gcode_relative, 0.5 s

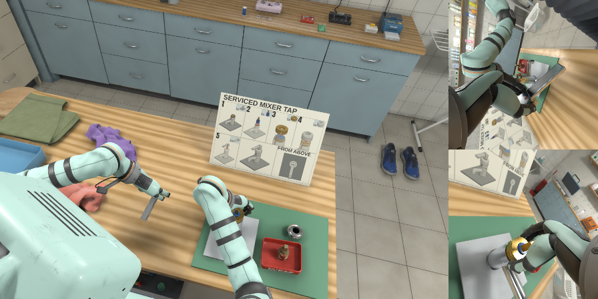R 476 -168 134, 0 0 -100, 53 -85 0, 52, tips 12 7 104, 18 72 106, 4 72 106. L 432 70 211, 41 -10 -91, 24 97 0, 21, tips 13 -20 104, 18 -53 106, 4 -54 105. Base. Camera -51 -203 1001, 67 11 -74, 23 -97 6

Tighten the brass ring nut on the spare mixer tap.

T1 G91 G1 X0.3 Y-1.2 Z0.5 A0.0 B0.0 C0.0 S59.8
T1 M100 (index) 0.0 -0.3 0.1
T1 M100 (middle) 0.0 1.4 -0.5
T2 G91 G1 X0.0 Y0.0 Z0.0 A0.0 B0.0 C0.0 S5.5
